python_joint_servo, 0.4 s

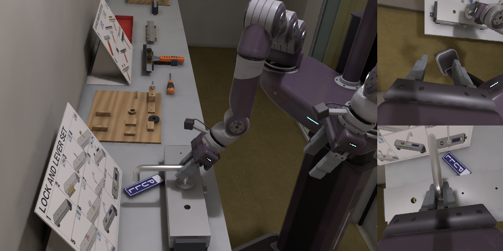R joints -32 64 -10 117 67 -33 168, 494 -51 124, 55 -25 -80, -42 -91 0, 18. L joints 28 -6 23 121 31 43 98, 348 255 345, 22 -29 -93, -53 -84 14, 60. Torso joints 859. Base. Camera 969 685 879, -46 -69 -56, -86 50 8
right.servo_j([-0.555, 1.118, -0.166, 2.044, 1.166, -0.580, 2.925])
right.gripper.move(0.018)
left.servo_j([0.495, -0.108, 0.405, 2.106, 0.544, 0.757, 1.707])
left.gripper.move(0.060)
torso.move(0.859)
base.move(0.000, 0.000, 0.000)

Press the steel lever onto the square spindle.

right.servo_j([-0.556, 1.143, -0.159, 2.027, 1.149, -0.591, 2.946])
right.gripper.move(0.000)
left.servo_j([0.493, -0.104, 0.404, 2.103, 0.543, 0.757, 1.710])
